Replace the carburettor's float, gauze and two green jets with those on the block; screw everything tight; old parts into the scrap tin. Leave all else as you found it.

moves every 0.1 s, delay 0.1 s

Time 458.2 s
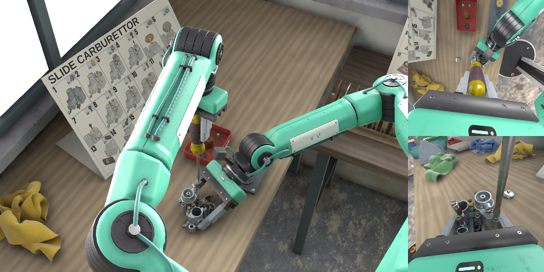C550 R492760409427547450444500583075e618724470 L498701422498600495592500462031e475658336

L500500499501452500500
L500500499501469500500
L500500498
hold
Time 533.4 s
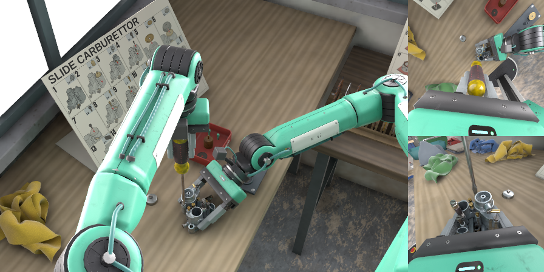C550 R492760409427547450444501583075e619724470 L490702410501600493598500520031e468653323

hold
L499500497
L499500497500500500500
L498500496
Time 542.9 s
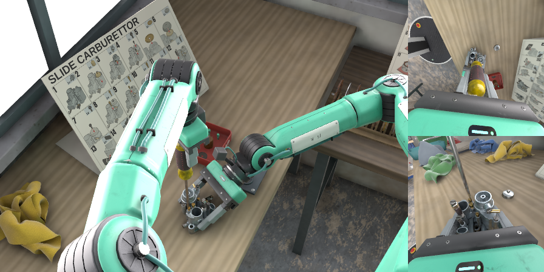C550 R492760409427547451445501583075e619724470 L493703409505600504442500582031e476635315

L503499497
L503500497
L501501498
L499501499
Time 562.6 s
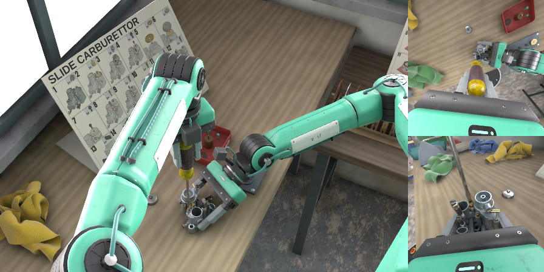C550 R492760409426546451445501583075e619724470 L493704407504600494589500545031e468651320

L500500499500545500500e498510507
L500500499500553500500
L500500499500554500500
L500500499500554500500e496512504
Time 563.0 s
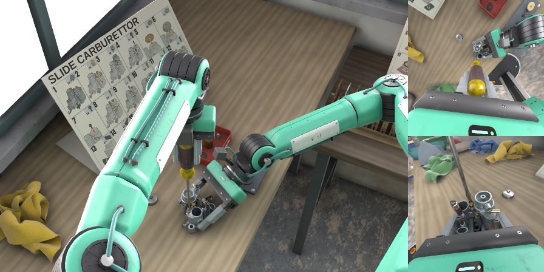C550 R492760409426546451445501583075e619724470 L493704408498600493597500474031e466655323

L499500499500554500500
L500500499500554499500e495511501
L499500499500553499500
L500500499500553499500e494511499
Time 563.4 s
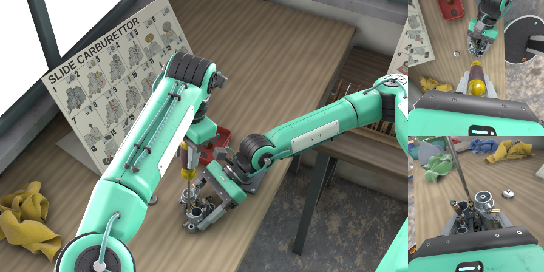C550 R492760409426546451445501583075e619724470 L492704408493600497548501412031e464659323

L501500499499554500500
L501500500499554500500e495512500
L501500499499553499500
L500500499499554499500e494513499
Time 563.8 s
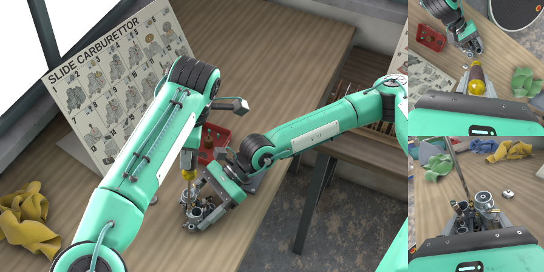C550 R492760409426546451445501583075e619724470 L492704408492600503470500405031e462664322

L501500499499554499500
L501500499499553499500e495513500
L502499498499549500500
L501496498499528500500
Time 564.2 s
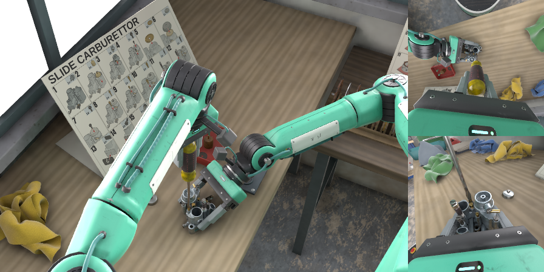C550 R492760409427546451445501583075e619724470 L493704409495600507412499453031e459669321

L500494498499501499500
L500494498500475500500e504491501
L500497498500457501500e505487500
L500498498500449500500
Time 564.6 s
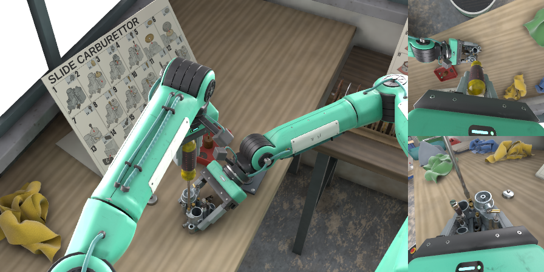C550 R492760409426546451445501583075e619724470 L492702408494600505428499431031e461666321

L500498498501447500500
L500498498501447501500e506489502
L500498497500448500500
L500499497500448500500e506491503
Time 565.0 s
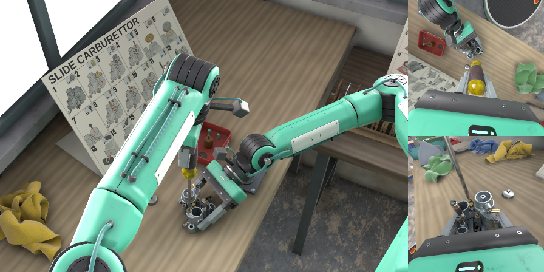C550 R492760409426546451445501583075e619724470 L492702408492600500499500400031e463661322

L500499498500448500500
L501499498501447500500e506491503
L501500498501447500500
L501499498500448500500e505492501
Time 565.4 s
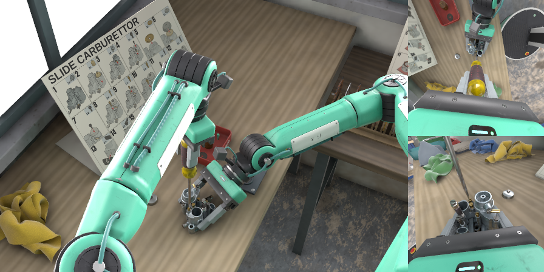C550 R492760409426546451445501583075e619724470 L493702408494600495570500429031e465657323

L501500498500448500500
L501500498501447500500e504491499
L501500498501448500500
L501499498500448500500e504491498
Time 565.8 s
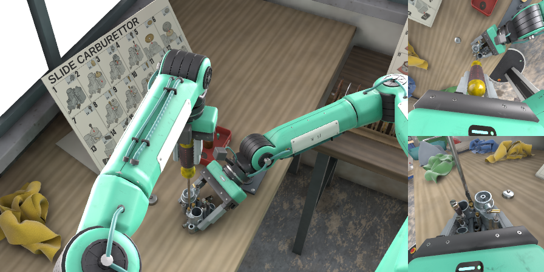C550 R492760409426546451445501583075e619724470 L493703408500600493600500499031e467653322

L501499499500451500500
L501499499501469500500
L500500498501489500500
hold
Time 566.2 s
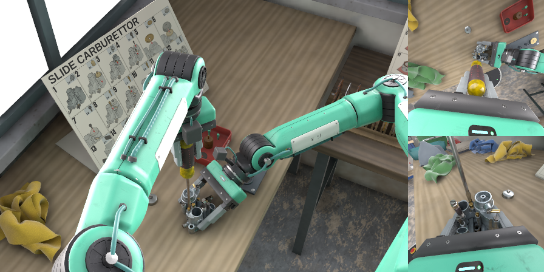C550 R492760409426546451445501583075e619724470 L493703408504600494589500545031e468651321

L499500497
L499500496
L498500496
L500501498
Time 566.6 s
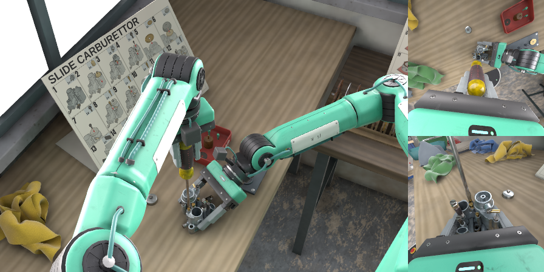C550 R492760409426546451445501583075e619724470 L493703407504600495589499545031e467651320

L501501499
L502500499499500501500
L501500499
hold
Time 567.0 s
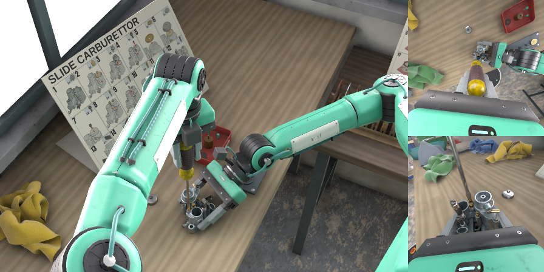C550 R492760409426546451445501583075e619724470 L493704407503600494589500545031e467651321

hold
L500500498500522500500e500504504
L500500499499545500500
L500500499499553500500e498512507
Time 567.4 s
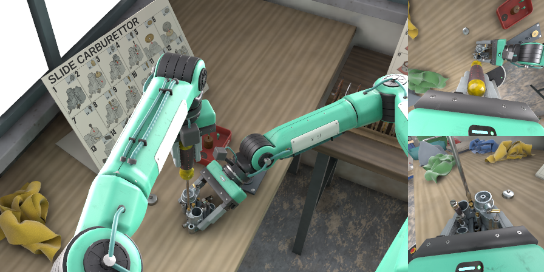C550 R492760409426546451445501583075e619724470 L493704408501600493599500514031e467653322

L499500499499553500500
L499500499500554499500e495512503
L499500499500554499500
L500500499500554500500e495511501
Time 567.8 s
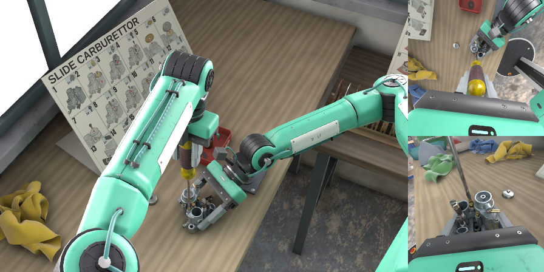C550 R492760409426546451445501583075e619724470 L492704408495600494579501438031e466657323

L500500499500553500500
L500500499499553499500e494512499
L500500499499554499500
L501500499499554499500e494512499
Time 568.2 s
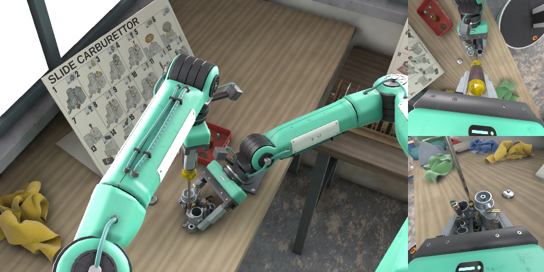C550 R492760409426546451445501583075e619724470 L492704408491600500510500400031e463661322

L501500499499553499500
L501500499499554499500e494513499
L501500499499554499500
L501500498499554499500e494513498
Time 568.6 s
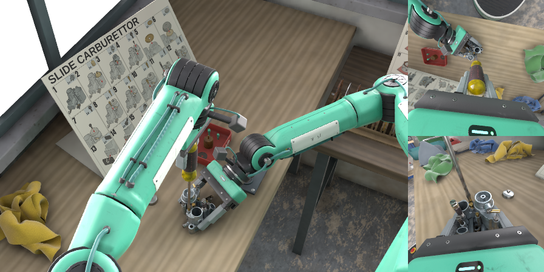C550 R492760409426546451445501583075e619724470 L492704409493600506435500424031e460666321

L502499498499549500500
L501496498499527500500
L500493498499501499500
L500494498499475500500
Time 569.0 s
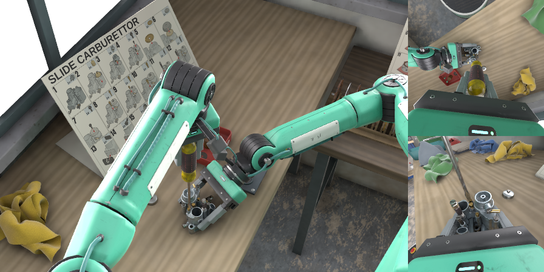C550 R492760409426546451445501583075e619724470 L493703408496600507410500456031e459669321

L500497498500456501500e505489502
L500498498501449501500
L500498498501448500500e506488502
L500499498501448500500
